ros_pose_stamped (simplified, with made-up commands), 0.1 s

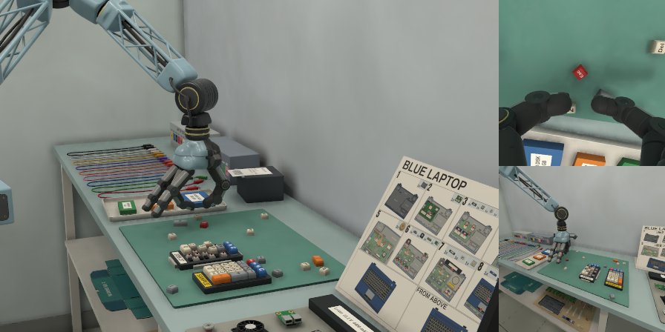R 620 -129 52, -1 0 -100, -100 8 1, 22, tips 0 -24 158, 30 124 157, 0 21 160, -30 124 157. Camera -205 -1581 561, 54 81 -24, 83 -56 -1
pose: {position: {x: 0.6197, y: -0.1288, z: 0.0520}, orientation: {x: 0.678, y: -0.735, z: -0.002, w: 0.003}}
gripper: {position: 0.0217}
thumb: {thumb_x: 0.0000, thumb_y: -0.0240, thumb_z: 0.1583}
index: {index_x: 0.0303, index_y: 0.1244, index_z: 0.1569}
middle: {middle_x: 0.0000, middle_y: 0.0210, middle_z: 0.1603}
ring: {ring_x: -0.0303, ring_y: 0.1242, ring_z: 0.1571}

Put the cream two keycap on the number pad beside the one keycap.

pose: {position: {x: 0.6353, y: -0.0948, z: 0.0369}, orientation: {x: 0.687, y: -0.726, z: -0.002, w: 0.003}}
gripper: {position: 0.0219}
thumb: {thumb_x: 0.0000, thumb_y: -0.0239, thumb_z: 0.1584}
index: {index_x: 0.0303, index_y: 0.1238, index_z: 0.1576}
middle: {middle_x: 0.0000, middle_y: 0.0211, middle_z: 0.1603}
ring: {ring_x: -0.0303, ring_y: 0.1239, ring_z: 0.1575}
